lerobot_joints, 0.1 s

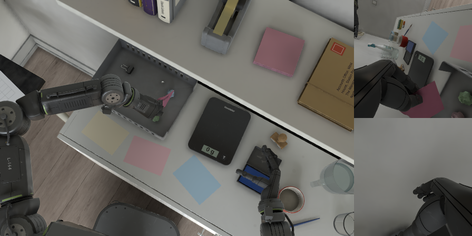R joints -4 59 39 132 79 -56 90, 452 -306 346, 48 86 -20, 86 -50 -7, 81, tips 13 -10 103, 18 89 104, 3 90 105, -11 90 102, -24 88 86. L joints 97 36 -99 93 118 -46 -72, 547 25 160, 40 -15 -90, 34 94 -1, 0, tips 13 -31 104, 18 -43 106, 3 -45 104, -11 -40 103, -23 -41 92. Torso joints 712. Camera 243 -163 1353, 24 9 -97, 33 -94 0
{"right_j1.pos": -4.5, "right_j2.pos": 58.6, "right_j3.pos": 39.0, "right_j4.pos": 132.4, "right_j5.pos": 79.2, "right_j6.pos": -56.4, "right_j7.pos": 90.3, "right_grip.pos": 100, "right_thumb_x.pos": 12.5, "right_thumb_y.pos": -10.3, "right_thumb_z.pos": 103.3, "right_index_x.pos": 17.8, "right_index_y.pos": 89.0, "right_index_z.pos": 104.3, "right_middle_x.pos": 3.3, "right_middle_y.pos": 89.6, "right_middle_z.pos": 105.3, "right_ring_x.pos": -10.6, "right_ring_y.pos": 89.9, "right_ring_z.pos": 102.2, "right_little_x.pos": -23.6, "right_little_y.pos": 87.8, "right_little_z.pos": 85.8, "left_j1.pos": 96.5, "left_j2.pos": 36.0, "left_j3.pos": -98.5, "left_j4.pos": 93.4, "left_j5.pos": 118.0, "left_j6.pos": -45.5, "left_j7.pos": -72.2, "left_grip.pos": 0, "left_thumb_x.pos": 12.8, "left_thumb_y.pos": -31.1, "left_thumb_z.pos": 104.5, "left_index_x.pos": 17.7, "left_index_y.pos": -42.7, "left_index_z.pos": 105.6, "left_middle_x.pos": 3.5, "left_middle_y.pos": -44.5, "left_middle_z.pos": 104.2, "left_ring_x.pos": -10.7, "left_ring_y.pos": -40.1, "left_ring_z.pos": 102.8, "left_little_x.pos": -23.2, "left_little_y.pos": -40.8, "left_little_z.pos": 91.7, "t1.pos": 711.6}

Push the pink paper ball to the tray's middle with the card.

{"right_j1.pos": -4.5, "right_j2.pos": 58.7, "right_j3.pos": 39.0, "right_j4.pos": 132.4, "right_j5.pos": 79.2, "right_j6.pos": -56.4, "right_j7.pos": 90.3, "right_grip.pos": 100, "right_thumb_x.pos": 12.5, "right_thumb_y.pos": -10.3, "right_thumb_z.pos": 103.3, "right_index_x.pos": 17.8, "right_index_y.pos": 89.0, "right_index_z.pos": 104.3, "right_middle_x.pos": 3.3, "right_middle_y.pos": 89.6, "right_middle_z.pos": 105.3, "right_ring_x.pos": -10.6, "right_ring_y.pos": 89.9, "right_ring_z.pos": 102.2, "right_little_x.pos": -23.6, "right_little_y.pos": 87.8, "right_little_z.pos": 85.8, "left_j1.pos": 94.4, "left_j2.pos": 35.8, "left_j3.pos": -99.2, "left_j4.pos": 93.2, "left_j5.pos": 116.3, "left_j6.pos": -43.7, "left_j7.pos": -73.0, "left_grip.pos": 0, "left_thumb_x.pos": 12.9, "left_thumb_y.pos": -36.2, "left_thumb_z.pos": 102.3, "left_index_x.pos": 17.7, "left_index_y.pos": -41.6, "left_index_z.pos": 104.5, "left_middle_x.pos": 3.5, "left_middle_y.pos": -45.0, "left_middle_z.pos": 105.0, "left_ring_x.pos": -10.0, "left_ring_y.pos": -38.3, "left_ring_z.pos": 101.5, "left_little_x.pos": -23.2, "left_little_y.pos": -40.8, "left_little_z.pos": 91.7, "t1.pos": 711.6}
